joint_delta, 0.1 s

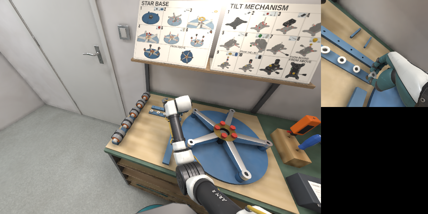R joints 39 -1 85 -20 -82 27, 624 -275 60, 3 -1 -100, 86 -50 3, 13, tips 16 33 124, 23 60 125, 6 63 125, -9 40 61, -21 40 55. Torso joints 246. Base. Head -13 35. Camera 139 -22 608, 72 -18 -67, -22 -98 3

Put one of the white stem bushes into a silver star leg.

R544521493544468456487t498505499i500499500m501496499r500500497l500500499 B500500500
